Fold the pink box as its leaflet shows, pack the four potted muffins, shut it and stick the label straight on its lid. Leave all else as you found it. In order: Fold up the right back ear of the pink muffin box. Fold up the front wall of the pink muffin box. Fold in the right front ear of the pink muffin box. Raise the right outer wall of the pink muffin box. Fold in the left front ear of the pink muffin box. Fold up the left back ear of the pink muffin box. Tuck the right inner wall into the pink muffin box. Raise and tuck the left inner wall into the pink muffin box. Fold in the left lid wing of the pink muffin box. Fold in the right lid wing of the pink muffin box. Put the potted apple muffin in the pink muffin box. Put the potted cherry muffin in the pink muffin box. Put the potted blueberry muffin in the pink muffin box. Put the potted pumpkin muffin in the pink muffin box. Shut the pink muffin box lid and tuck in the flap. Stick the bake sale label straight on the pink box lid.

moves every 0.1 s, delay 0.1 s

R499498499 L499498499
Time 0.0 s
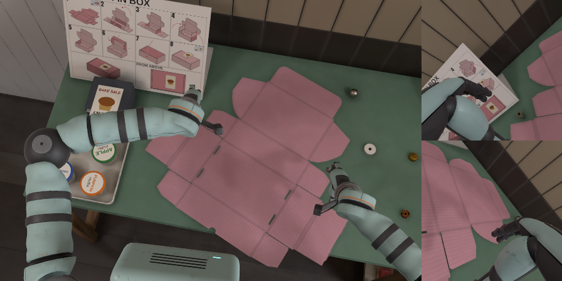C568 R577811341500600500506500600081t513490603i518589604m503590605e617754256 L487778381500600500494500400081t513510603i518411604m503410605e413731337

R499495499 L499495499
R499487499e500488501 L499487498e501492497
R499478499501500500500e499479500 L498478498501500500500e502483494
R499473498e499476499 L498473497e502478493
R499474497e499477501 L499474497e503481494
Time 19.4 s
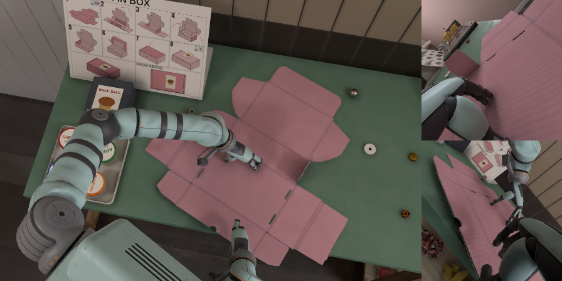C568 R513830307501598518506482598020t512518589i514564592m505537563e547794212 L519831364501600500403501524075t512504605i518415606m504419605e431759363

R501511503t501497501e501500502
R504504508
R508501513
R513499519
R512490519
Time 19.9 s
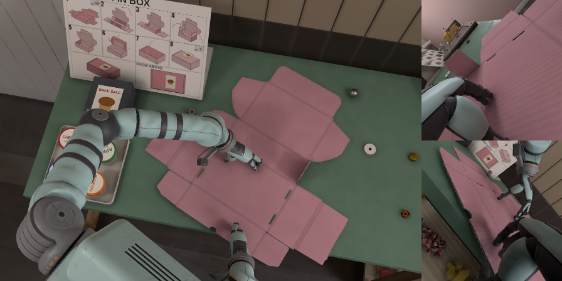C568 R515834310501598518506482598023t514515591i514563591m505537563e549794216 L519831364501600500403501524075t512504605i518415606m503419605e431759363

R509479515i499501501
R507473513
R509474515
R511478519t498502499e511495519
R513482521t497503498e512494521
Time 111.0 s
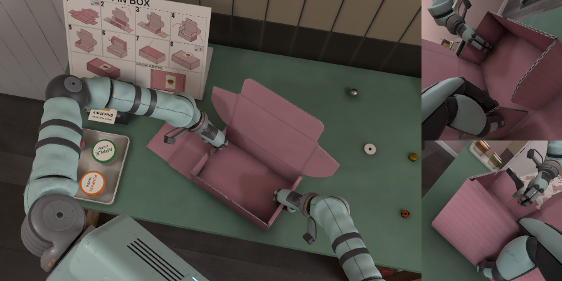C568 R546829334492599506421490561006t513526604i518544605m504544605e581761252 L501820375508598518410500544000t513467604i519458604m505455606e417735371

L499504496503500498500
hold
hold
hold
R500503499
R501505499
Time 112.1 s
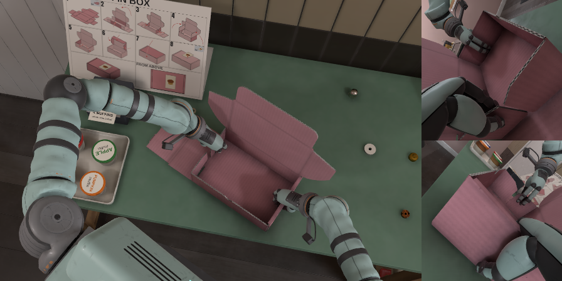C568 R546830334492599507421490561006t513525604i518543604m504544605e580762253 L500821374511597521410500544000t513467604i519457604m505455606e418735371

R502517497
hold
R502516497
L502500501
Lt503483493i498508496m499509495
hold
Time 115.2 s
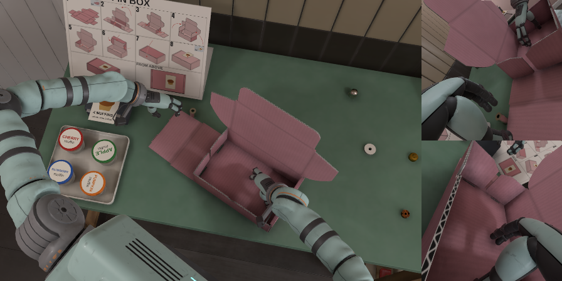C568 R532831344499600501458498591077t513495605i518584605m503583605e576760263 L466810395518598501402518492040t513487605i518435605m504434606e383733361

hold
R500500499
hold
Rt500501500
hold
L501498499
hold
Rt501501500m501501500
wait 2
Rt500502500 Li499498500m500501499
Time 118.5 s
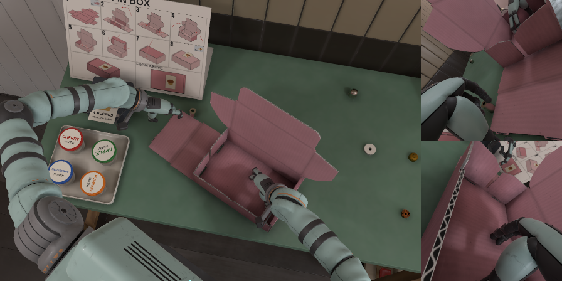C568 R532831344500600502458498591078t513493604i518584606m504582605e576760264 L465825397518598501402518492036t513494597i513427598m506464562e387744360

Rt501507502 L502522499501500501500t500499499i500501500
L503511498t500492499i501508499m500500498
Rm500506501 L504504498t500497499i500502499m499500500
R501511498m500506501 L506503496t501489497i501508496m500500499
Rt501506501 L510501495t502499499i500501498m500500501
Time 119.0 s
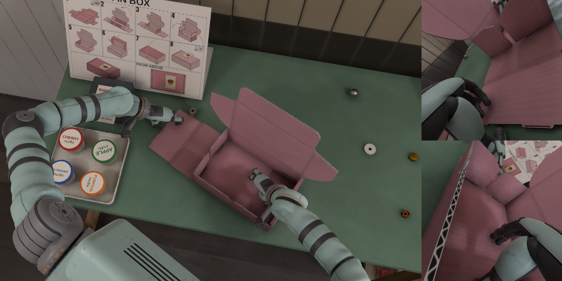C568 R532831344500600503458498591077t512494605i518584606m503583605e576760264 L467834395517599502402517493022t512484590i513436592m505464562e390754359

L508500496
Rt501507501m500506501 L506498497
L505491497t505499500
Rm500507501 L506482497t506498500i500499501
L508477495
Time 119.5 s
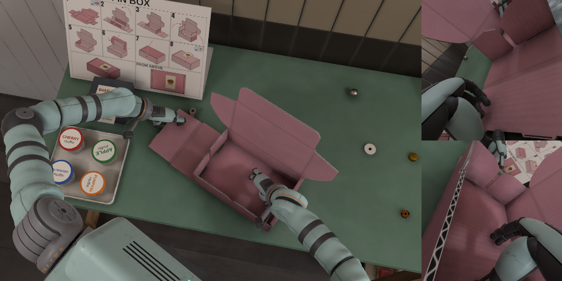C568 R532831344500600503458497591077t512493604i518584606m503582605e576761263 L468831395517599502402517493025t510487591i514437591m505464562e390750360

Rt501509502m500508501 L511476493t507497499
L513478491t508496499
R501511498m501508500 L514481490t509495498
Rt501509501m501509500 L507488496
Rt502509501 L496498504t509495499e496500498
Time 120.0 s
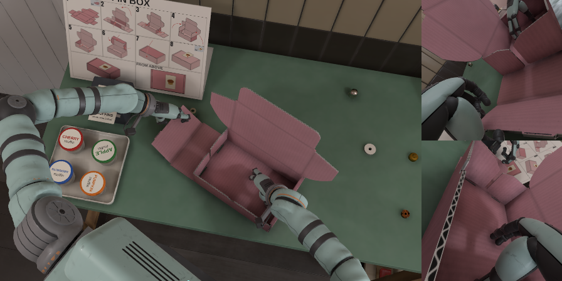C568 R532831344500600503458497591077t512494604i518584606m503583605e576761263 L471820392517599502402517493024t512486590i514436592m505464562e389742362

Rt501509501 L489509508t507496499e496509495
Rt501509501 L488518509t498500501e498517494
L489522509t495502501e501521494
L490523509e502521494
Rm500507500 L494519506e503518494
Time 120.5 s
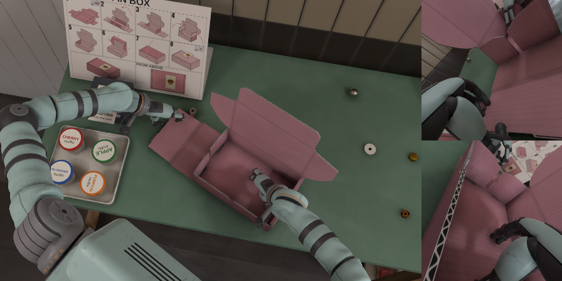C568 R532831344500600502458498591077t513495604i518584606m504584605e576760263 L465830396517598501402517493022t515484590i514436592m505464562e389750359

Rt501509502 L499515501
Rm499507500 L504508498
L507503496
L511500493500500500500
L516498490
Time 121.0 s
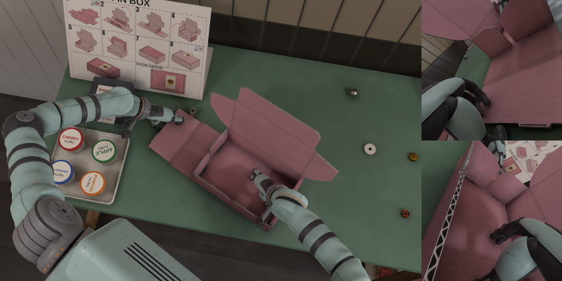C568 R532831344500600502458498591077t513495604i518584606m503584605e576760264 L467834395517598502402517492023t513485591i514436592m505464562e390754358

L514487490500501500500
L511474491499502499500
Rm501506501 L510469490499503499500t506497499
L512470489500503499500t507497499
Rt503511502 L512473489500502498500t507497499
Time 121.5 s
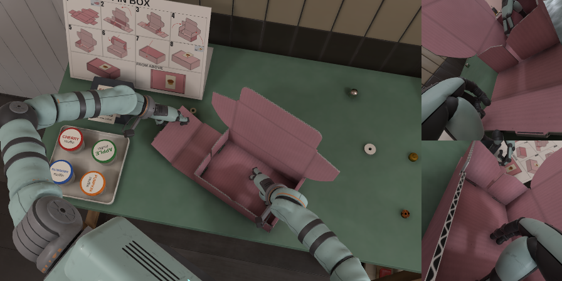C568 R532831344500600502458498591078t512494604i518584606m503585605e576760264 L472822390518598501402518497024t512486591i514436592m505464562e388744361

Rt503511502m501505501 L510472490500502498500t505497499
Rm501504501 L513472488499503499500
Rm500503501 L519471484499503499500
L522471481499503499500t501499500
Rt503511502m500503501 L523471481500503499500t501500500
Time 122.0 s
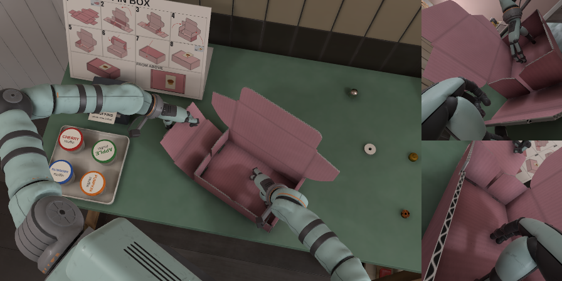C568 R532831344500600502458498591078t512494604i518584606m503586605e576760264 L480807382521598500402521501021t516484590i514436592m505464562e389733364

Rm500502502 L525476480500503499500t500501500
L526482478499503499500t499500500
Rm501501502 L527486478499503499500t499500500e524479510
L527487478500502499500t499500500e532471511
Rt503509502m501503501 L526491478500503499500t499500500e532475510
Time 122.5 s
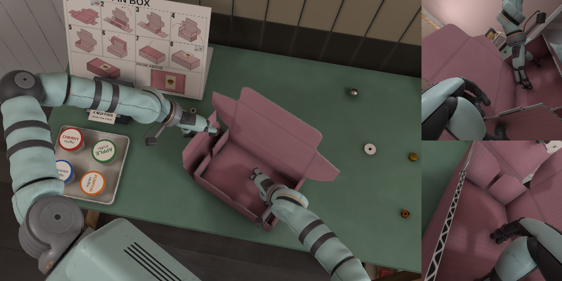C568 R532831344500600503458497591078t512495604i518584606m503586606e576760263 L493798372523597499403523506022t515484590i514436592m505464562e398724368

Rt501510502i500496501m500499500e496506501 L524497479499504499500t499500500e524495506
Rt501516502i500491501m500496500 L523500479499504499500e512516503
R499510498t501522502i500487502m500494500 L522501479500504498500t499500501e508526502
Rt501521502i500490501 L524509480e511534501
Rt501518502i500493501m500495501 L527518480e516542499
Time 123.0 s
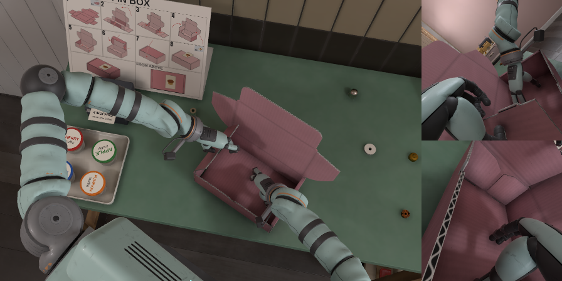C568 R532831344500600502458498591075t512495605i517580606m503585605e576760264 L506797360525597497404525513022t513485590i514436592m505464562e409724371

R501511497t501514502i500495501m500497501 L523524484e515541496
R501511497t501509501i500498500m500499500 L516525489e512534495
Rt501506501i501500500m500500501 L504507498t501500500e502511498
Rt501504501i501501500 L492484506
Rt501503501i501502500m500501501 L483479513
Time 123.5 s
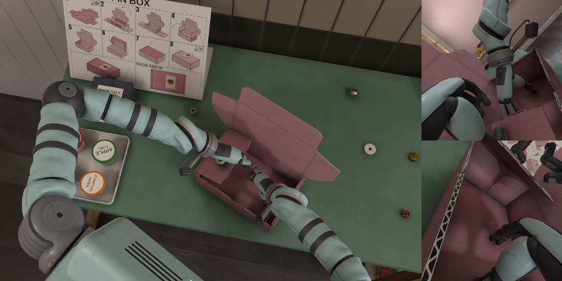C568 R532831344500600501458498591072t512497605i517579606m503583605e576760264 L513803355525597497404526513022t513485591i514436592m505464562e414737370

Rt500502500m500501500 L477485517t501500500
L475489518e493455502
Rt501505501i500499500m500500501 L476491517499501500500t500500499e511439502
Rt501504501i500500499 L476493518500502500500e528433499
Rt501503501i500501500m500501501 L476495521501504501500e526446495
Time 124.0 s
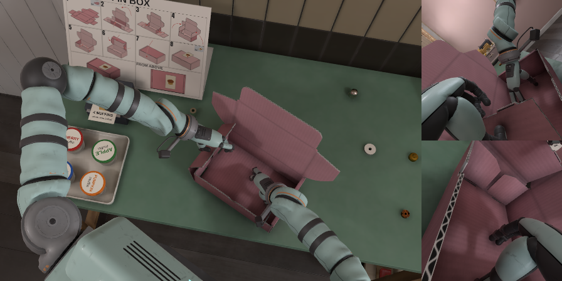C568 R532831344500600501458498591073t512496605i518580606m503583605e576760264 L499798364527596496405527514022t514485590i514436592m505464562e415710371

Rt501502500 L475495521500506501500e514469495
Rt500501500i500502500 L470497522500507502500e499484496
R501512497m500502500 L465497525500509502500t500500501e491492497
L463497526500509502500e485496497
Rt501501500i500502499 L464496526500509501500e484501498
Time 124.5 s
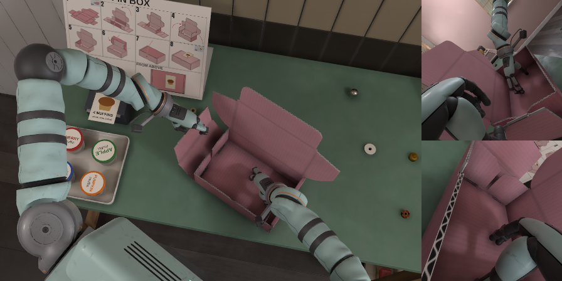C568 R532831344500600501458499591073t512496605i517581606m503583605e576760264 L481795377525597493407526528023t513485590i514436592m505464562e413701369

L465497526500510501500e482508499
Rt501500500 L466497525500509502500e482510499
Rm500501501 L478498516500505502500e488507499
L493499505
hold
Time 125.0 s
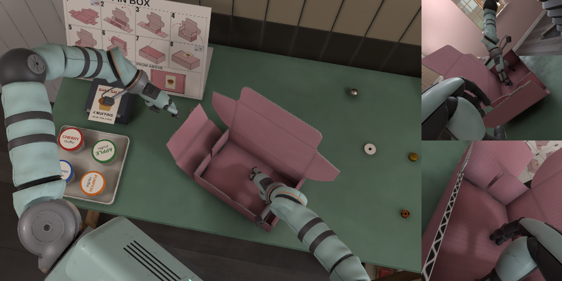C568 R531831345500600501458499591074t512495604i517581606m503582604e576760264 L467795387522597490411524539023t513485591i514436592m505464562e405704368

hold
hold
hold
L502500500
hold
L502499500
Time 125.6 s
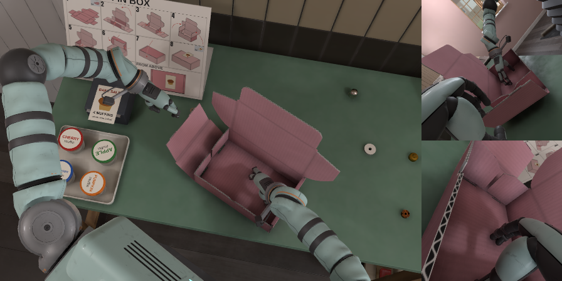C568 R531831345500600501458499591075t512495604i517582605m503582604e576760264 L467795387522597490411524539023t513485591i514436592m505464562e406704368

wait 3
Lt500501503i500498504m500500503
Lt500507509i500491510m499497517
Lt502517513i502481513m498479536
Lt501523510i503479508m498458539
Lt500519504i504487503m499450526
Lt498511500i503493499m500467509
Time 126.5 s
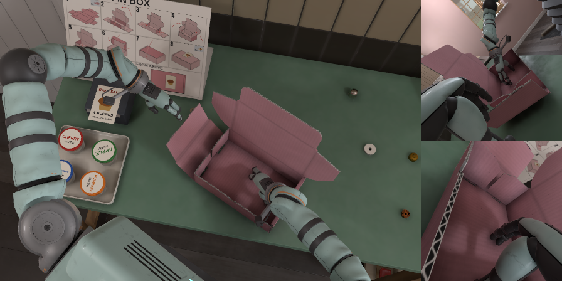C568 R531831345500600501458499591075t512495604i517582605m503582604e576760264 L468795387522597490411524539054t515500604i515417605m504448596e406704368

Lm500481500
hold
L501500500t500498501i500505501m500502500
L499506502500500498500t500493501i500511501m500511500
L496514504499500496500t500487501i500515501m500512500e493520503
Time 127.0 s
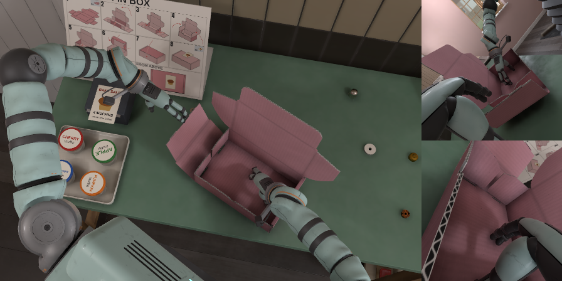C568 R531831345500600501458499591075t512495604i517582605m503582604e576760264 L468795387523597490411525539081t513510604i517414605m503414605e406706368

L494518505498500496500i500512500m500512500e492527502
L493518505498500496500t500491500i500510500m500511500e493526502
L494518504499500496500t500494499i500505500m500505500e496525502
L496518502499500496500t500497498i500504500m500504500
L502512499498500496500t500500499i500501500m500501500
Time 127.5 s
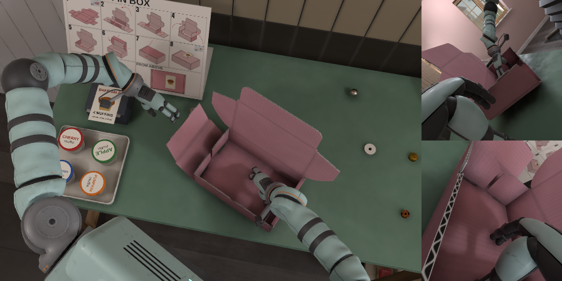C568 R531831345500600501458499591075t512495604i517582605m503582604e576760264 L464806390530594487414533538053t513495605i517430605m503429605e403719370

L508506495498500497500t500493500i500508499m500505499
L511502493499500497500t500498500i500501500m500501500
R502511496 L511500492499500497500t500493500i500503500m500502500
L510500492499500497500t500499500i500497500m500499500
L510500493499499498500
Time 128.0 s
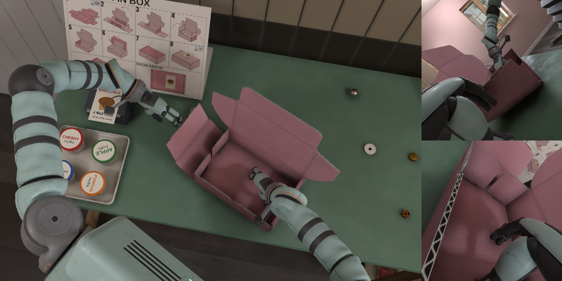C568 R531831345500600501458499591075t512495604i517582605m503582604e576760264 L468808387536592484416539537045t513491604i517434605m503432605e404722370

L511500493499499498500m500499500
L511500493499500497500
L511500493499500497500
L512500492499500497500
L517501488498500495500
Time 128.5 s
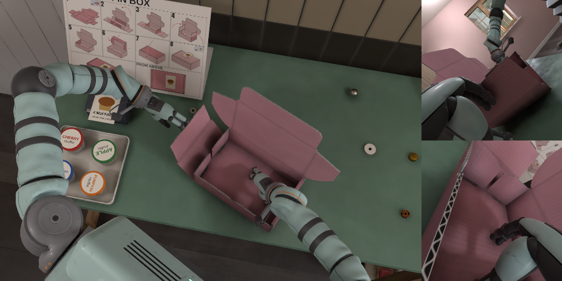C568 R531831345500600501458499591075t512495604i517582605m503582604e576760264 L473809384540590483418544536046t513490605i517432605m503431605e404725370

L523502484496500493500
L526503482496500492500
L526504481497500492500
L529504478497500491500e512518500
L533503476496500491500
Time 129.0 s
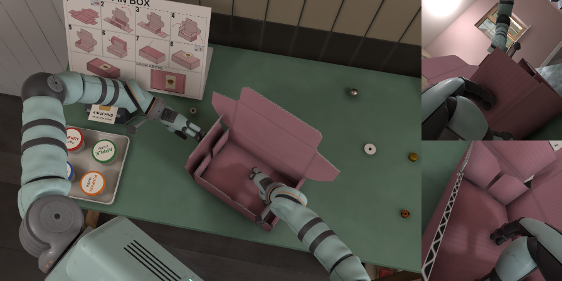C568 R532831345500600501458499591075t512495604i517582605m503582604e576760264 L487811374553582477425558533046t513490605i517432605m503431605e409734370

L530504479498500496500i501499501
L523504484501500503500
L515504490504500508500i501497501
L508504494505500511500
R501510496 L506504496505500512500i500499500
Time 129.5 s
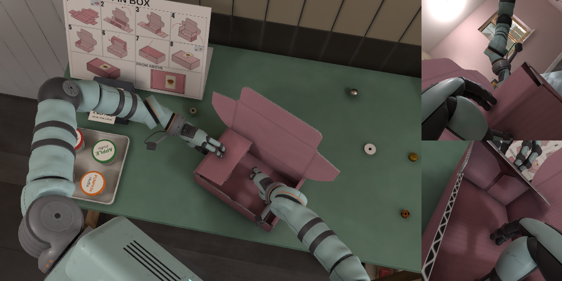C568 R532831345500600501458499591075t512495604i517582605m503582604e576760264 L499813366552583478424556533046t513490605i518431606m503431605e415735371

L505504497505500512500
L505506498506502513500i499500500
L504508499507504515500i500501500
L504508499508504516500m500501501
L504508499508504516500
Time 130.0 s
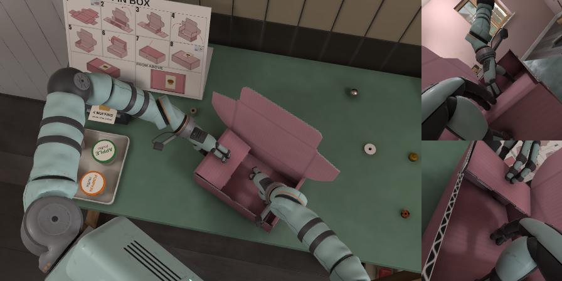C568 R531831345500600501458499591075t512495604i517582605m503582604e576760264 L500816365532594485415535540047t513490605i518431606m503431605e423728372

L503508500506505513500
L503508501505505510500
L502509501505504509500
L502510501505504508500
L502513500504505507500m500502500
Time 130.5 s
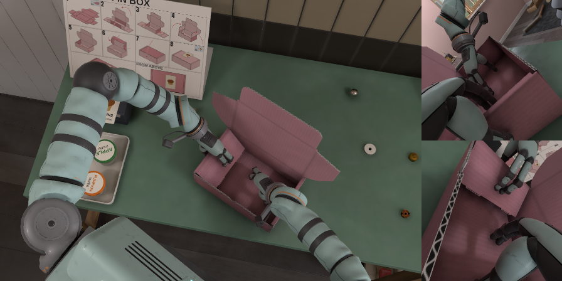C568 R531831344500600501458499591075t512495604i517582605m503582604e576760264 L500822365508600496414509551047t513490605i518431606m503431606e440721370

L501516500504505507500
L501511500i499500499
hold
L500501500
hold
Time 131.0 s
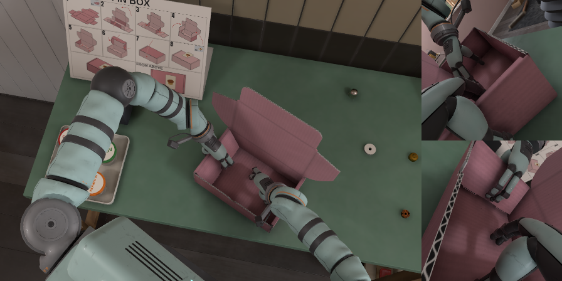C568 R532831344500600501458499591075t512496604i517582605m503582604e576760264 L501827366500600500417500555047t513490605i518431605m503431606e446722369

hold
hold
L502500501501500502500i501505501
L502501502502500503500
L502501502502500503500i500502501
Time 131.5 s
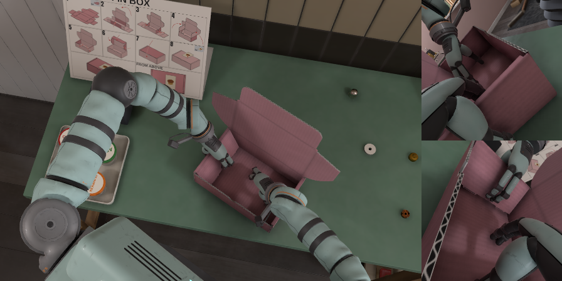C568 R531831344500600501458499591075t512496604i517582605m503582604e576760264 L501827366498600501417498555046t513491605i518433606m503432606e448722368

L501500502502500503500t500492499i500503499m500503499
L500500501502500503500m500502499
L500500501502500503500t500492499i499504499m500503499
L500500501501500504500i499505500m500504500e503500499
L500500501501500503500t499498500e503500499
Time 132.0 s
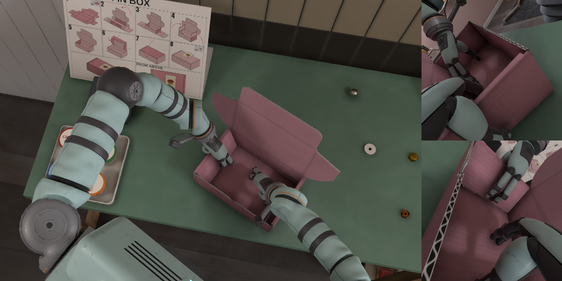C568 R531831344500600501458499591075t512495604i517582605m503582604e576760264 L500828367494600505417492555038t514484604i518434605m503433605e450720367

L500499501501500502500e503499499
Lt499497500i500506499m500505499e502499499
hold
Lt500496500
hold
Li500505500
